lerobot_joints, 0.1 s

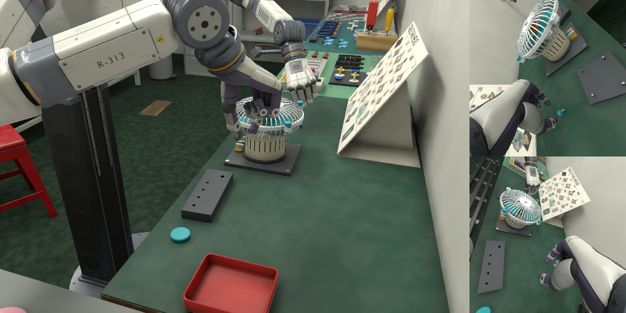R joints 28 63 -23 118 86 -74 -23, 459 -258 192, 0 0 -100, 50 87 0, 10, tips 15 29 124, 15 64 125, 7 43 74, -10 40 66, -21 39 60. L joints 52 64 -78 113 72 -36 -33, 477 205 52, 25 6 -97, -27 96 -1, 14, tips 15 -26 125, 15 -67 125, 6 -43 74, -10 -40 66, -22 -39 60. Torso joints 729. Base. Camera 628 -820 459, -28 83 -48, 95 32 0
{"right_j1.pos": 28.1, "right_j2.pos": 62.6, "right_j3.pos": -22.5, "right_j4.pos": 117.7, "right_j5.pos": 86.1, "right_j6.pos": -73.9, "right_j7.pos": -23.1, "right_grip.pos": 10, "right_thumb_x.pos": 14.8, "right_thumb_y.pos": 28.9, "right_thumb_z.pos": 123.9, "right_index_x.pos": 15.3, "right_index_y.pos": 64.3, "right_index_z.pos": 125.2, "right_middle_x.pos": 6.6, "right_middle_y.pos": 43.5, "right_middle_z.pos": 74.2, "right_ring_x.pos": -10.0, "right_ring_y.pos": 40.2, "right_ring_z.pos": 65.8, "right_little_x.pos": -21.2, "right_little_y.pos": 38.9, "right_little_z.pos": 59.7, "left_j1.pos": 52.1, "left_j2.pos": 64.1, "left_j3.pos": -78.4, "left_j4.pos": 113.0, "left_j5.pos": 71.8, "left_j6.pos": -36.2, "left_j7.pos": -32.8, "left_grip.pos": 14, "left_thumb_x.pos": 15.0, "left_thumb_y.pos": -26.5, "left_thumb_z.pos": 124.6, "left_index_x.pos": 14.9, "left_index_y.pos": -67.4, "left_index_z.pos": 125.4, "left_middle_x.pos": 6.4, "left_middle_y.pos": -43.2, "left_middle_z.pos": 74.1, "left_ring_x.pos": -10.1, "left_ring_y.pos": -40.3, "left_ring_z.pos": 65.9, "left_little_x.pos": -21.7, "left_little_y.pos": -39.4, "left_little_z.pos": 59.7, "t1.pos": 729.1, "forward.pos": 0.0, "left.pos": 0.0, "turn_left.pos": 0.0}

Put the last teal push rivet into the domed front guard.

{"right_j1.pos": 28.1, "right_j2.pos": 62.6, "right_j3.pos": -22.5, "right_j4.pos": 117.7, "right_j5.pos": 86.1, "right_j6.pos": -73.9, "right_j7.pos": -23.1, "right_grip.pos": 11, "right_thumb_x.pos": 14.7, "right_thumb_y.pos": 28.9, "right_thumb_z.pos": 123.8, "right_index_x.pos": 15.1, "right_index_y.pos": 64.2, "right_index_z.pos": 125.1, "right_middle_x.pos": 6.5, "right_middle_y.pos": 43.5, "right_middle_z.pos": 74.4, "right_ring_x.pos": -10.1, "right_ring_y.pos": 40.8, "right_ring_z.pos": 65.0, "right_little_x.pos": -20.9, "right_little_y.pos": 39.0, "right_little_z.pos": 59.2, "left_j1.pos": 54.8, "left_j2.pos": 61.4, "left_j3.pos": -77.9, "left_j4.pos": 106.8, "left_j5.pos": 86.7, "left_j6.pos": -42.8, "left_j7.pos": -39.3, "left_grip.pos": 14, "left_thumb_x.pos": 15.1, "left_thumb_y.pos": -26.7, "left_thumb_z.pos": 124.6, "left_index_x.pos": 14.6, "left_index_y.pos": -67.7, "left_index_z.pos": 125.4, "left_middle_x.pos": 6.4, "left_middle_y.pos": -43.2, "left_middle_z.pos": 74.1, "left_ring_x.pos": -10.1, "left_ring_y.pos": -40.8, "left_ring_z.pos": 65.4, "left_little_x.pos": -21.5, "left_little_y.pos": -39.5, "left_little_z.pos": 59.9, "t1.pos": 729.1, "forward.pos": 0.0, "left.pos": 0.0, "turn_left.pos": 0.0}
